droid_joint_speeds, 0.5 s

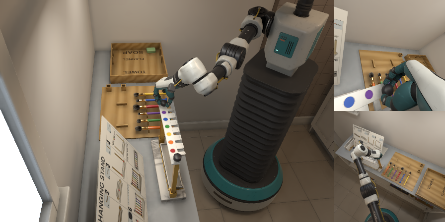R joints 81 -7 25 -39 -104 86, 665 -258 258, -1 0 -100, 3 -100 0, 20, tips 15 29 124, 24 63 125, 7 65 125, -10 41 57, -21 41 53. Torso joints 345. Base. Camera 1378 243 1016, -61 -41 -68, -60 80 6

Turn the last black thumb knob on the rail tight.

[-0.37, 0.00, 0.79, -0.03, 0.06, -0.78, 0.75, 0.002, -0.029, 0.007, 0.005, 0.014, 0.004, 0.001, 0.018, 0.005, 0.000, -0.001, 0.003, -0.001, -0.002, 0.002, 0.000, 0.000, 0.000, 0.000]
